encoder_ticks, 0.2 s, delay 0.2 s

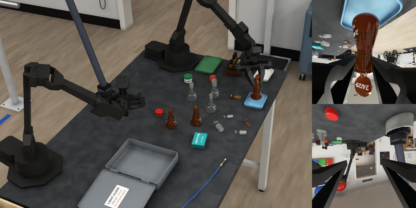R joints 45 12 118 -93 -68 51, 207 -51 158, -48 83 -27, -86 -51 -2, 66. L joints -3 19 111 86 42 -118, 561 363 96, 58 -64 -51, 74 67 1, 24. Camera 1283 -1150 1204, -53 62 -58, 79 61 -7
2566,2186,3394,993,1272,2629,66,2009,2264,3310,3029,2527,707,24

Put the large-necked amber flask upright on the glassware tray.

2565,2186,3394,993,1272,2629,66,2012,2292,3320,3068,2522,656,14
